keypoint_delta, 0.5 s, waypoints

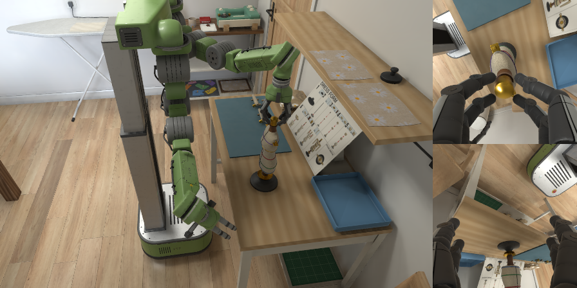R 1 928 628, 30 86 42, -75 -6 66, 126, tips 18 -74 147, 18 74 147, -18 74 147, -18 -74 147. L 225 687 914, 0 100 0, 97 0 -25, 26, tips 18 21 147, 18 -21 147, -18 -21 147, -18 21 147. Base. Camera 1049, 0 67 75, 100 -1 0

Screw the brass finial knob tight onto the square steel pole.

R500500500i500500500m500500500r500500500 L500500500480499534520499467t500493500i500507499m500507499r500492499 B500500500
